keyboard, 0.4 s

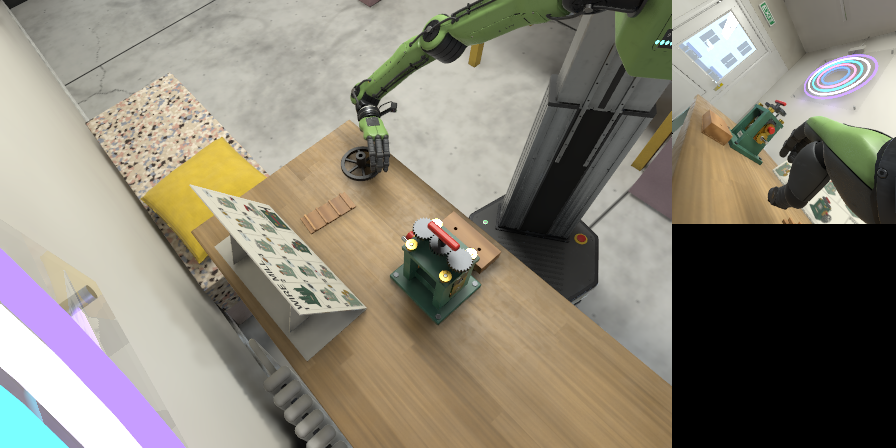R 10 992 744, 0 66 -75, 17 -74 -65, 46, tips 15 16 125, 21 77 125, 4 77 125, -12 78 122. Base. Camera 1071, -10 86 50, 99 11 0

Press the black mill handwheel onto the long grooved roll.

> d12 f2 w38 k2 q5 j20
